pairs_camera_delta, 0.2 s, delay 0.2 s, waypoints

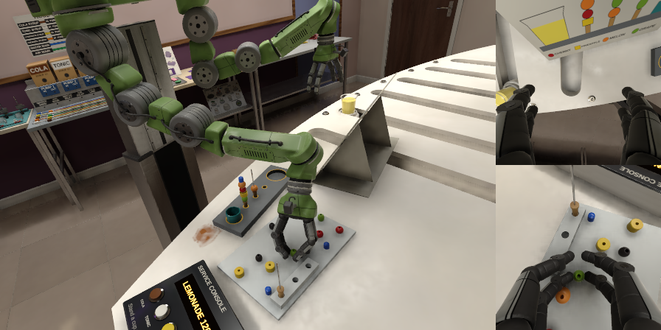R 110 217 694, -10 99 3, -91 -10 41, 9, tips 19 -13 145, 18 12 145, -18 16 146, -18 -16 146. L 304 -317 1103, 14 84 52, -78 42 -47, 126, tips 18 74 147, 18 -74 147, -18 -74 147, -18 74 147. Base. Camera 595, -14 -84 -52

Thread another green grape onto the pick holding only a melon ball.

R: position x=-16 y=-45 z=-4 rotation rx=+0.4 ry=-0.2 rz=+0.2 grip=-9 thumb thumb_x=+0 thumb_y=+9 thumb_z=-4 index index_x=+0 index_y=-12 index_z=-5 middle middle_x=+0 middle_y=-14 middle_z=-6 ring ring_x=+0 ring_y=+14 ring_z=-6 | L: position x=+0 y=+0 z=+0 rotation rx=-0.1 ry=-0.4 rz=-0.4 | base forward=+0 left=+0 turn_left=+0.0
